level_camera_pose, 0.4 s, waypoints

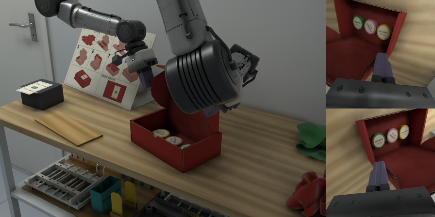R 130 447 961, -31 88 35, -59 -47 66, 0. L -47 447 1166, 31 88 -35, -59 47 66, 0. Base. Camera 1472, 0 42 91, 100 0 0
R532612490469588535441453566000 L488612541531588465441547566000 B500500500

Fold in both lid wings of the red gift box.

R547610489469588535441453566000 L489610556531588465442547566000
